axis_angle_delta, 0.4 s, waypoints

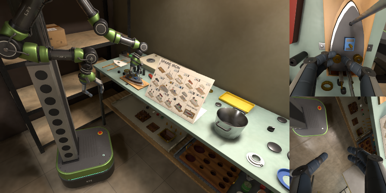R 162 -218 164, 31 1 -95, 95 4 31, 49, tips 0 -34 146, 12 32 147, -12 32 147. L 507 139 55, 0 0 -100, -93 -38 0, 12, tips 0 16 144, 12 -12 146, -12 -15 146. Base. Camera 152 -1129 775, 27 76 -59, 95 -31 4

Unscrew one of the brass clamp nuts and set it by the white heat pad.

right position: 0.0 0.0 0.0; gripper: 5.0; thumb: 0.0 0.0 0.0; index: 0.0 0.0 0.0; middle: 0.0 0.0 0.0
left position: 0.0 -0.1 0.0; rotation: 0.00 0.01 1.00 44.8; gripper: 0.0; thumb: 0.0 -0.3 -0.1; index: 0.0 0.2 -0.1; middle: 0.0 0.2 -0.1
base: 0.0 -0.1 0.0
